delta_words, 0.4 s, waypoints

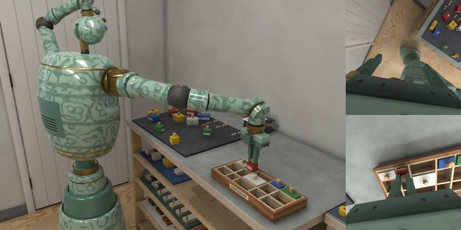R 311 591 1096, 0 100 0, 51 0 -86, 13. L -451 195 1774, 6 100 7, 77 0 -64, 110. Base. Camera 680, 0 34 94, 100 1 0

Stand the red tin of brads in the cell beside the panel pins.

R down 11 tipaway 0 close 13 L right 0 B500500500
